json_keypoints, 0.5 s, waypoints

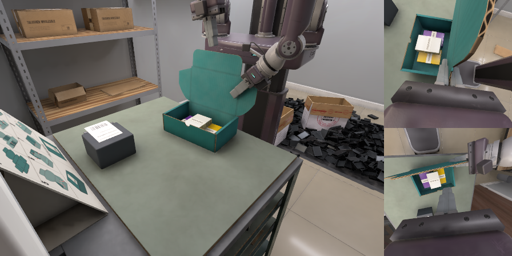R 370 13 333, 0 26 -97, -5 96 26, 0. L 323 87 169, 8 -64 -76, -100 -4 -7, 7. Base. Camera 966 422 449, -66 -55 -51, -64 77 1
{"right": {"points": [370.4, -18.7, 449.2, 370.7, 3.1, 330.8, 369.7, 22.4, 336.0]}, "left": {"points": [313.2, 164.3, 260.9, 309.3, 86.7, 168.5, 336.0, 87.8, 170.2]}, "base": [0.0, 0.0, 0.000]}

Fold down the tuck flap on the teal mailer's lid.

{"right": {"points": [351.3, -13.1, 408.2, 349.9, 18.5, 292.0, 349.0, 37.3, 298.9]}, "left": {"points": [338.4, 166.0, 252.9, 325.8, 88.3, 161.8, 346.0, 89.2, 160.5]}, "base": [0.0, 0.1, 0.000]}
